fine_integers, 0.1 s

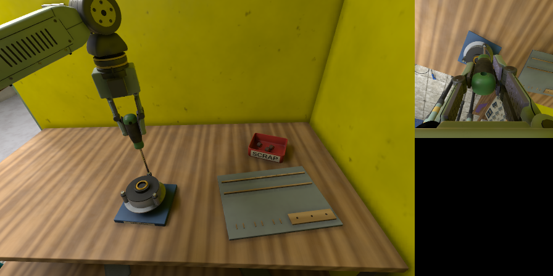R 694 170 250, 0 0 -100, 62 -78 0, 31. Base. Camera 359 -165 511, 75 30 -58, 33 -94 -6
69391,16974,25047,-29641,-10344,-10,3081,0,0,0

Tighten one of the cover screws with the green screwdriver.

69427,16872,25107,-26112,-17429,-4,2159,1,-4,1
